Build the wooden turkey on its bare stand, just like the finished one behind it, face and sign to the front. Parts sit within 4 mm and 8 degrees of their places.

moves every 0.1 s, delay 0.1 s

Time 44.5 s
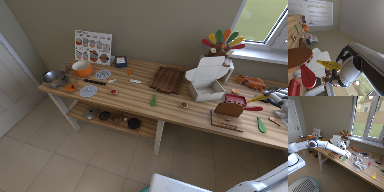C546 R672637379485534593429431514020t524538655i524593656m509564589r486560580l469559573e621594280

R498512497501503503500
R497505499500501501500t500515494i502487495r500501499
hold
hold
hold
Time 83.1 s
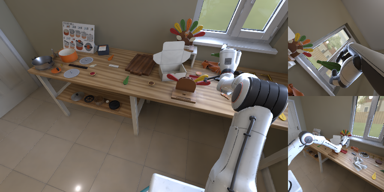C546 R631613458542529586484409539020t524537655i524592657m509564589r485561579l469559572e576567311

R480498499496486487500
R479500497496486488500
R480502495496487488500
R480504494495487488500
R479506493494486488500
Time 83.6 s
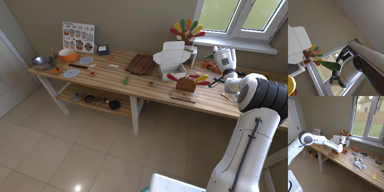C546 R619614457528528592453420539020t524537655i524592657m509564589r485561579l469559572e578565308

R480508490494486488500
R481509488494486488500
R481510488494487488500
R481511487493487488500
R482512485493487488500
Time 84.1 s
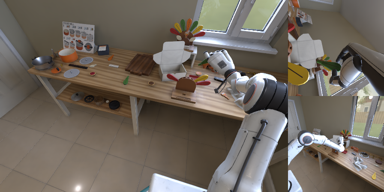C546 R608620451513534593428439532020t524537655i524592657m509564589r485561579l469559572e580564306

R483513484493487488500
R483513485493487489500
R484513486493488490500
R487513489494491493500
R490513493496495496500
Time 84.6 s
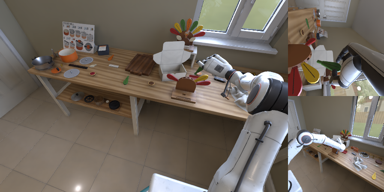C546 R599629444502543590412458521020t524537655i524592657m509564589r485561579l469559572e580563304

R494509497
hold
hold
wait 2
R497505499500500498500
R495510499500501497500
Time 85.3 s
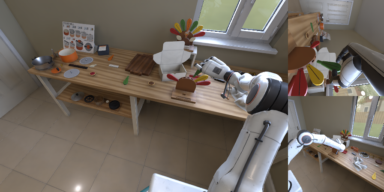C546 R597632444501544590411460521020t524537655i524592657m509564589r485561579l469559572e580563305

R495511499501501498500
R496507500
R497505500
R498504499
hold
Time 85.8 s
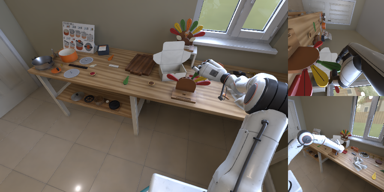C546 R595637444503544590410462521020t524537655i524592657m509564589r485561579l469559572e580564306

hold
hold
R498502500499501500500
R497505500499502500500
R496506500499502500500
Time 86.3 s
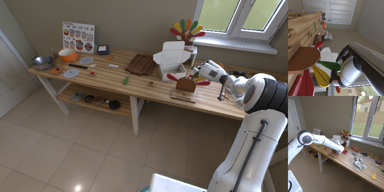C546 R595638444504545589410462523020t524537655i524592657m509564589r485561579l469559572e579564306

R497506499499502500500
R497505500500502500500
R497505500500502500500t500512496i502490497
R498503499t500504499i501496499
R500501498t500499500i500501500
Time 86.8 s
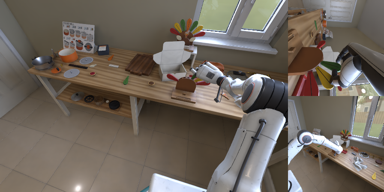C546 R594641444507545589411462526020t523537655i524592657m509564589r485561579l469559572e578563306

R501501499t501498500
R502501499t500497500i499502499
Rt500496500i499506500m500499502r500499502l500499502
Rm500499505
Rt500499500m500499508r500499502l500499502
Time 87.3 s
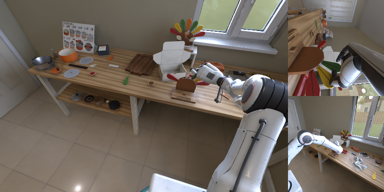C546 R594642444507545589411463526026t524533655i524597657m509563591r485560581l468558574e579564307

Rt500501500m500500509r500498508l502496505
R499498498m500500508r500500507l501498508
R498496491m500499507r500499505l501500505
R498494483t500501500r500500503l501499504
R501492478499501502500m500500503r500500503l501500502
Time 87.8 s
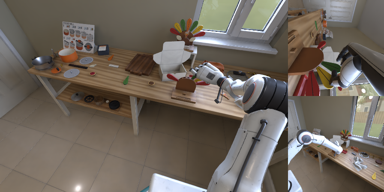C546 R594641441507545589411463526025t524534655i523598657m509561604r486559589l469556581e578561304

R506492476497502504500r500500503l500500502
R517496478495505508500r500500503l500500502
R526501480493508511500t500498500i500502500l501500502
R531504483492509513500t499496501i499504501r500499502
R531504485492510514500
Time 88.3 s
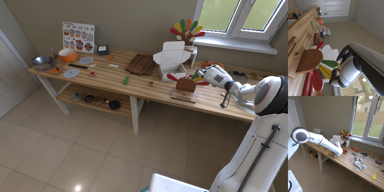C546 R604641430508555583421452539027t524533655i523600657m509562605r486558593l470555584e580557298

R532503487493511514500t499498501r500499501
R531503488494511513500
R532503489494512513500
R531503490494512513500
R530503491494512513500
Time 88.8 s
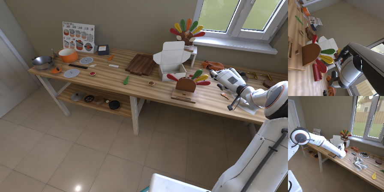C546 R621644423508567574446440560030t523531656i523602658m509562605r486557594l470556585e584557295

R531503491495512512500
R531503492496512512500
R531504492496513513500
R531504493496513513500
R532504493496513512500
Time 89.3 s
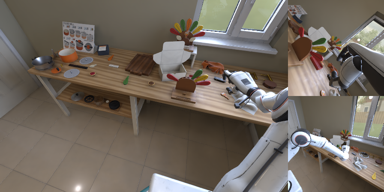C546 R638647419505575566478437574030t523531656i523602658m509562605r486557594l470556585e589559293

R532504493497513512500
R531504493497513512500
R531505493497514512500
R530505493498514512500
R530506493498514511500
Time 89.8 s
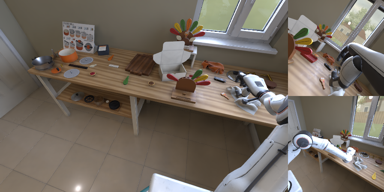C546 R656650415501580561512440579030t523531656i523602658m509562605r486557594l470556585e593561292

R531506493498514511500
R530506493499514511500
R530506493499515511500
R530507493499515511500
R530508493499515511500
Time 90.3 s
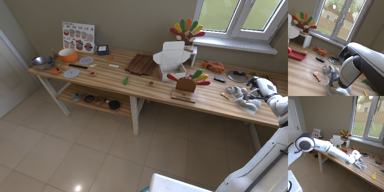C546 R673655412498581558545449573030t523531656i523602658m509562605r486557594l470556585e597565292

R529508492500516510500
R529508492500516509500
R529508492499516509500
R530509491499516509500
R530510490499517508500
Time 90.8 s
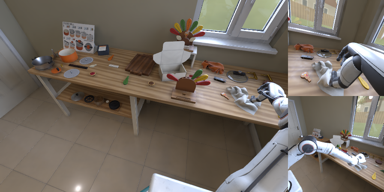C546 R689660408498581558574462556030t523531656i523602658m509562605r486557594l470556585e601570293

R530510489499517507500
R531512489498517506500
R532512488498518505500
R532512487497518505500
R532512485497518504500
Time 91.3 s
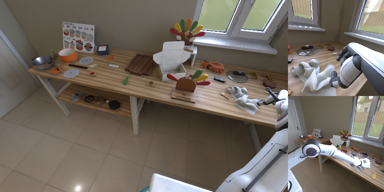C546 R707668401505583556592474530030t523531656i523602658m509562605r486557594l470556585e604576295

R531511484497518504500
R530511484497519504500
R529510484497519504500
R528511483497518504500
R525511482499518505500
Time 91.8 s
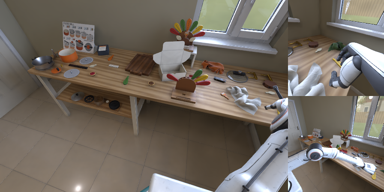C546 R724676390515586548599485495030t523531656i523602658m509562605r486557594l470556585e607585298

R522511482500518505500
R519509483501518504500
R516509484501516503500
R513507486501513503500
R509505489501510502500
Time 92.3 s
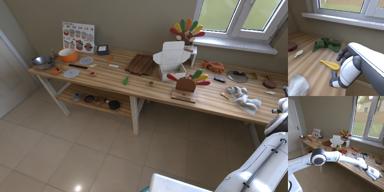C546 R734681382521587546595494469030t523531656i523602658m509562605r486557594l470556585e611595299

R504501494501506501500
hold
hold
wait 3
R498498500
hold
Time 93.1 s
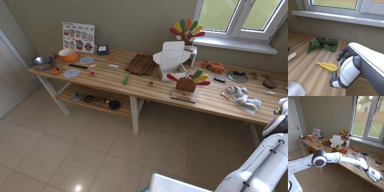C546 R735682381522586545593495464030t523531656i523602658m509562605r486557594l470556585e611597300

hold
R498498499
hold
R500500500
R505507504
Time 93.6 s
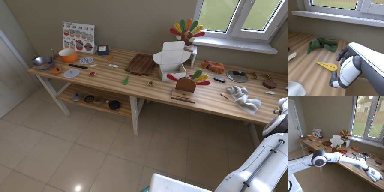C546 R735682381522586545593495464030t523531656i523602658m509562605r486557594l470556585e611597300

R510515507
R511518507
R508515505500501499500
R504511502
R500510501
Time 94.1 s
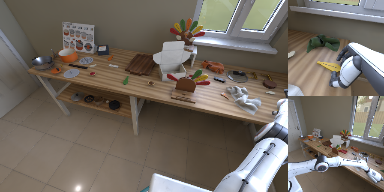C546 R740690384522587545593495463030t523531656i523602658m509562605r486557594l470556585e613614302

R499508500
R499506500
R499503499
Rt500500501
hold
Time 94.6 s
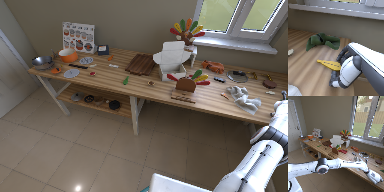C546 R740693384523586545593495463030t523531656i523602658m509562605r486557594l470556585e614617302

hold
R499498499t500505499i501495499
R499496499
R499496499
Ri500496499
Rt501504500i501494500
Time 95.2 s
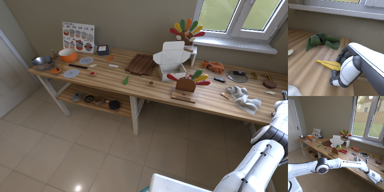C546 R740692384523587545593495463023t523536655i524598657m509562605r486557594l470556585e614616302

Rt501504500
Rt501504500i501495500
Rt500500499i500497499
Rt500506497i501493496m500500497r500500497l500500497
Rt501511495i502488494m500499495r500500496l501500496
Rt501514495i502487494r500500496
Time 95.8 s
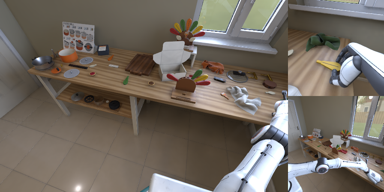C546 R740692384523587545593495463019t524537655i524593657m509562603r486557592l470556583e614616302

Rt501515495i502486494m500500495r500500496l501501496
R499496499m500500495r500500496
R499490499r500501496l501501497
R498482499m500500496r500501496l500501497
R495478500502502502500m500500496r500501496l500501497
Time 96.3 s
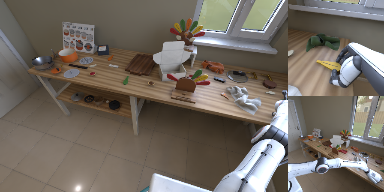C546 R740690384523586545593495463019t524537655i524593656m509561596r486558586l470557578e613613302

R491479501504504504500
R485484501507507507500m500501496r500501496l500501497
R480487501510510510500
R477488502511511511500
R476488502510511511500m500502498r499502498l500501499
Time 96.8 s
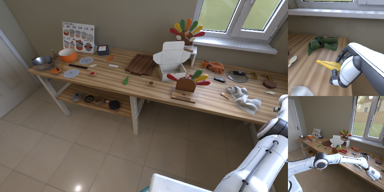C546 R733681385519583553587511452019t524537655i524593656m509563590r486559581l469559573e611599301

R475488501510511512500
R475488500510511512500
R475488500510511512500
R474487501510511511500
R473487501510512511500
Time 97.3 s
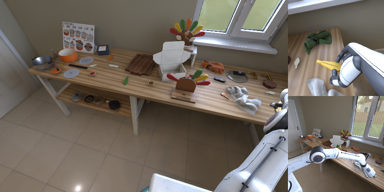C546 R720675387516574565570538440020t524537655i524593656m509564589r486560580l469560572e606586300

R473487501510512512500
R473487501510511512500
R473487501509511511500
R472487500509512511500
R472487501510512512500
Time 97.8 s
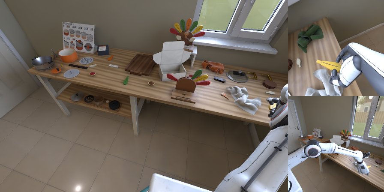C546 R706668389518564574546562436020t524537655i524593656m509564589r486560580l469560572e600573297

R472487501510512512500
R472487501509511512500
R471486501509511512500
R472485501509512512500
R472485502509512512500
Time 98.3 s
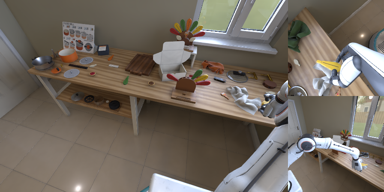C546 R692661390523555581516580442020t524537655i524593656m509564589r486560580l469560572e594563293

R471486502509512511500
R471486501509512511500
R472485501509511512500
R472485502509511512500
R472485502509512512500
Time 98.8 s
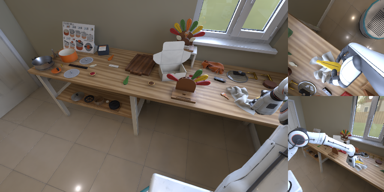C546 R677653391532546583486589456020t524537655i524593656m509564589r486560580l469560572e586554288

R471484502509512512500
R472484501508511512500
R472484501508511512500
R473484502508511512500
R472484502508511512500
